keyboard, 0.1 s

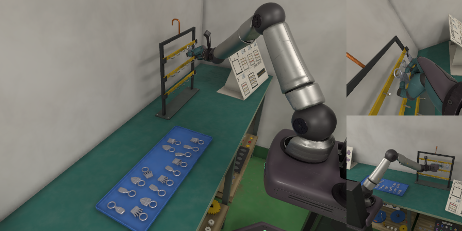R 78 415 1283, -83 31 46, 48 -1 88, 17, tips 18 25 107, 17 68 108, 6 45 63, -10 43 56, -22 42 51. Base. Camera 1496, -1 54 84, 100 1 0

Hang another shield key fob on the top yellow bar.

> a2 f4 w1 x15
